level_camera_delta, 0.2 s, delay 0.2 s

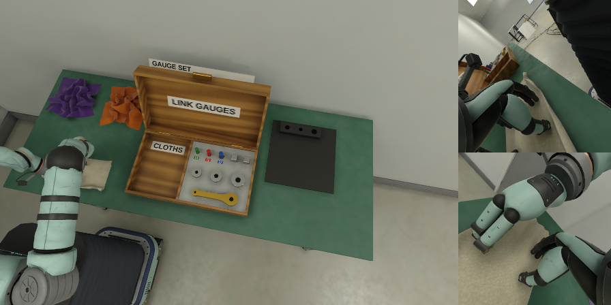R -650 1092 376, 0 100 0, -98 0 19, 40, tips 13 13 105, 17 65 105, 4 66 105. L -664 1093 297, 1 100 0, -98 1 19, 40, tips 13 -13 104, 18 -65 105, 3 -66 105. Base. Camera 1107, 0 93 36, 100 0 0

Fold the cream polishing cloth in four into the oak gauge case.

R501500500500500500490t500506500i500495500m500495500 L501501501500500500490t500495500i500505500m500505500 B500500500
